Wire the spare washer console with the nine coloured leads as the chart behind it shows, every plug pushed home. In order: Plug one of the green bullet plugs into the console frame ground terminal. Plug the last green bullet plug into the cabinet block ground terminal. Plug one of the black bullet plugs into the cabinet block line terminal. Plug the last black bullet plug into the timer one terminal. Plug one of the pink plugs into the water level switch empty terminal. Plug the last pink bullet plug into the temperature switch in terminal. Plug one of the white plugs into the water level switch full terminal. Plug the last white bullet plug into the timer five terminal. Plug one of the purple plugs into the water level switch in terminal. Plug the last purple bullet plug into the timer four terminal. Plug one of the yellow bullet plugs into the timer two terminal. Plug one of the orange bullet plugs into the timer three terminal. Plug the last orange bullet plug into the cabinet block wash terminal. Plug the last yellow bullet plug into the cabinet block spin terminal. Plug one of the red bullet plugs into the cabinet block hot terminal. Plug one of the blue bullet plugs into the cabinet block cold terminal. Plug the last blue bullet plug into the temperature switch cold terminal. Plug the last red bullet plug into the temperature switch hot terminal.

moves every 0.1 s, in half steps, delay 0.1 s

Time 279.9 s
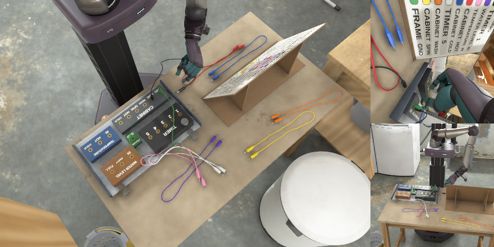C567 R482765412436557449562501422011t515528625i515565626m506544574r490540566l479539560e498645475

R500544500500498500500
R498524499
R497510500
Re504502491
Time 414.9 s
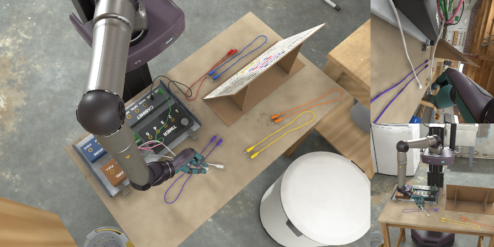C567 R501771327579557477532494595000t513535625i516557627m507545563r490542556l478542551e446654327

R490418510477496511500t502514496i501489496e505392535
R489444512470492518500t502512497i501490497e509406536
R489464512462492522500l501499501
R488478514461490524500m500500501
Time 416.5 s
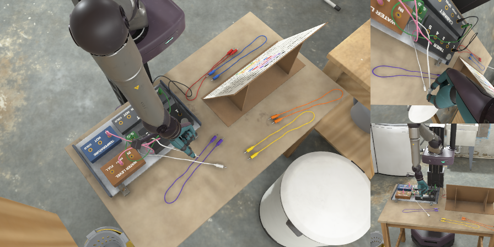C567 R491753334553567449486567573000t513537625i516558627m507545564r490542557l478541552e455612348

R475496519475484539500i501489497e480508491
R475496519477484540500t502511497e521504498
R475494519478484541500e551500507
R472496522479486544500
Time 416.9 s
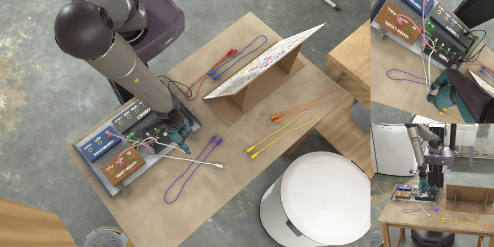C567 R486753336544570444464571560000t513536625i516558627m507545565r490542557l478541552e450613346

R471496524480488545500t502513496i502488496m500500499
R470496525483490544500t502514495i502486495l500500499
R466496527485492546500t503516495i503485495r500501499
R463496528486496547500t503518494i503483494m500500499
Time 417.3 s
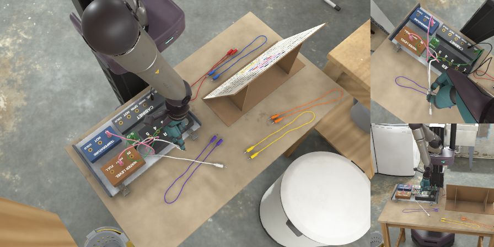C567 R481752340530573438442565549000t513536625i516557627m507545564r490542557l478541552e462613348

R458496532488502548500t502512496i502488496l500501499e574530506
R455496532491508547500t503514495i502486495m500500499e568536501
R453496535495514545500t502515495i502484495e554538497
R450496536500522542500t503517494i503483494
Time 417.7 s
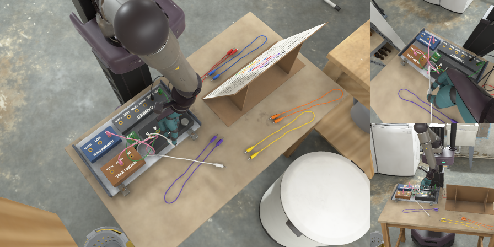C567 R474752344511574434426550544000t513537625i516558627m507545563r490543556l478542551e474617350

R449498537508528537500t502515495i502484495
R449496535514532532500t502510497i501489497
R452496530521534529500t503512496i501488496
R457498526526532526500t503511497i502489496m500500501l501499501
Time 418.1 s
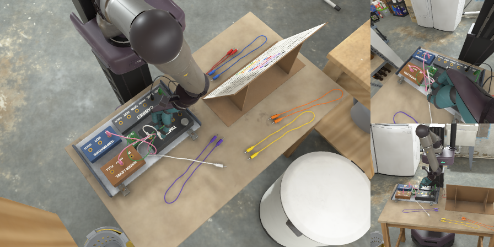C567 R465751350484575436423532556000t513537625i516558627m507545563r490543556l478542551e479623348

R462504522530528524500i502488496r500500501
R467512518531524522500t502513496i502487496
R474530513526518518500t502511497i501490497
R481554509516510512500
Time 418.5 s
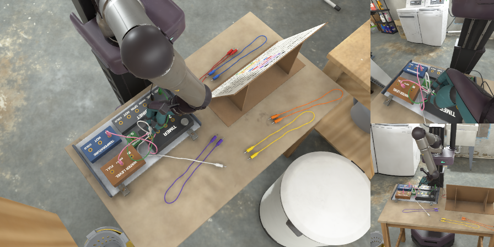C567 R457752355463580453431511572000t514536625i516558627m507545564r490543557l478541551e474627343

R489566505e514576470
R495564504r500499500
R498546503
Rt502510497i502488496
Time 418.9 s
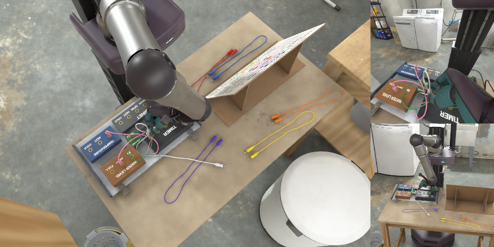C567 R455761356457581461434502575000t513536625i516558627m507545564r490543557l478541552e475639337

hold
hold
hold
hold
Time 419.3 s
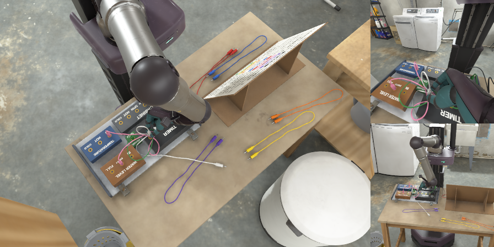C567 R455765356457581460434502575001t513536625i516557626m507545564r490542557l478541552e476642337

R497500500
hold
hold
R497488500
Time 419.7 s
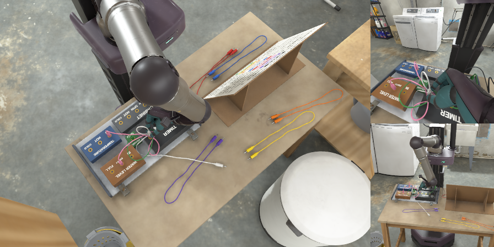C567 R455765356457581460434502575001t513535625i516557626m507545564r490542557l478541552e476642337

R499474502
R509460511
R519454518
R526460526
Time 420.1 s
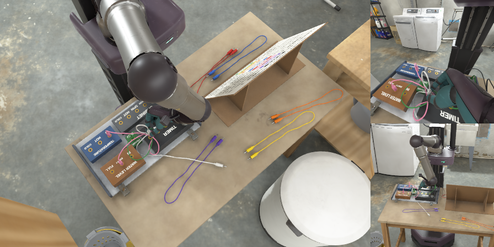C567 R455761357458581460434502575001t513535625i516557626m507545564r490542557l478541552e475639338

R527474524
R519486518
hold
hold
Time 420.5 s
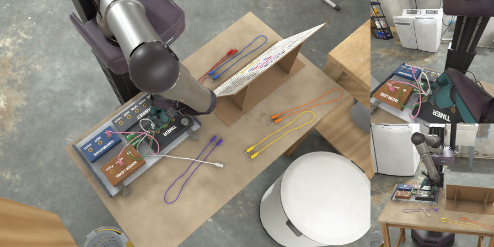C567 R460756360458581460434502575001t513535625i516557626m507545564r490542557l478541552e477635340

hold
hold
R497484500
R499468502
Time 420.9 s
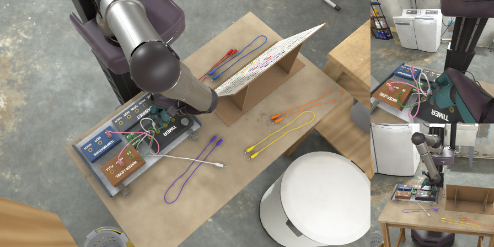C567 R460756361457581460434502575001t513535625i516557626m507545564r490542557l478541552e477635340

R506454499497502498500
R513452495492502494500
R517464493482504487500
R518482496472508480500
